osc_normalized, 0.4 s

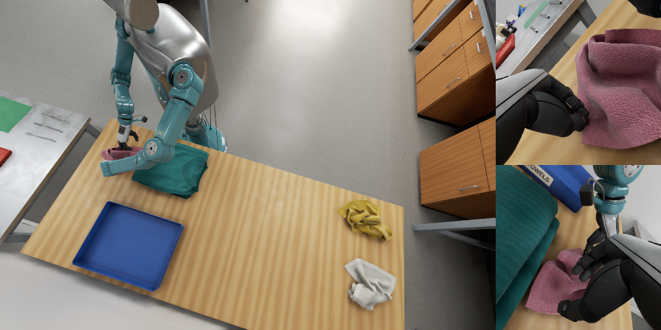R 400 97 893, 0 0 -100, 92 40 0, 43, tips 15 18 124, 21 76 125, 4 76 125. L 559 134 816, 0 0 -100, -45 90 0, 0, tips 16 -50 122, 21 -58 124, 5 -48 125. Base. Camera 291 830 1887, -29 -23 -93, -77 64 7

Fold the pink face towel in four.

[0.000, 0.000, 0.000, 0.000, 0.000, 0.000, 0.11, 0.000, 0.000, 0.000, 0.000, 0.000, 0.000, 0.000, 0.000, 0.000, 0.020, 0.012, -0.003, 0.000, 0.000, 0.000, 1.00, 0.000, 0.000, 0.000, 0.000, 0.000, 0.000, 0.000, 0.000, 0.000, 0.000, 0.000, 0.000]
